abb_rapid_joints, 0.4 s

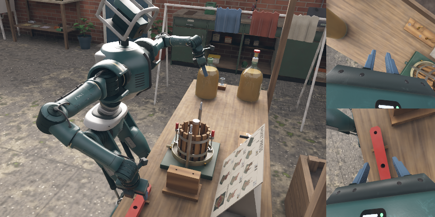R joints 94 101 -124 104 -70 61 -97, 269 -439 98, 0 43 -90, 100 -1 -1, 66. L joints 103 94 -88 131 -103 91 54, 365 416 323, 36 19 -91, 34 -94 -7, 28. Torso joints 355. Base. Camera 578 -1203 913, -24 85 -46, 95 30 5
T_ROB_R: MoveAbsJ [93.6,100.7,-124.0,104.4,-70.1,61.4,-97.4], vmax, fine, tool0;
T_ROB_R: g_MoveTo 65.7;
T_ROB_L: MoveAbsJ [103.0,94.2,-88.4,131.0,-102.8,91.4,54.4], vmax, fine, tool0;
T_ROB_L: g_MoveTo 27.7;
Set_torso [354.5];
Set_base [0.0,0.0,0.0];

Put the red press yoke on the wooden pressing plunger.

T_ROB_R: MoveAbsJ [93.2,100.1,-125.2,101.9,-68.7,60.8,-101.0], vmax, fine, tool0;
T_ROB_L: MoveAbsJ [102.9,94.2,-88.5,131.1,-102.9,91.2,54.5], vmax, fine, tool0;
Set_torso [355.4];
Set_base [0.0,-0.2,0.0];
